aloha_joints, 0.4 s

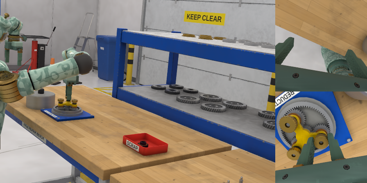R joints 130 29 -103 97 -103 105 -119, 536 -120 84, 0 0 -100, 49 87 0, 28. L joints 147 56 -107 94 164 -135 88, 511 337 198, 0 1 -100, 0 -100 -1, 110. Torso joints 176. Base. Camera -782 -1636 537, 76 62 -19, 64 -76 9
[2.573, 0.972, -1.861, 1.635, 2.863, -2.359, 1.544, 1.00, 2.267, 0.507, -1.796, 1.686, -1.797, 1.833, -2.074, 0.26, 0.176, 0.000, 0.000, 0.000]

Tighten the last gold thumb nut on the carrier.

[2.565, 0.974, -1.859, 1.637, 2.855, -2.353, 1.540, 1.00, 2.198, 0.517, -1.713, 1.682, -1.884, 1.904, -1.136, 0.00, 0.178, 0.000, 0.000, 0.000]
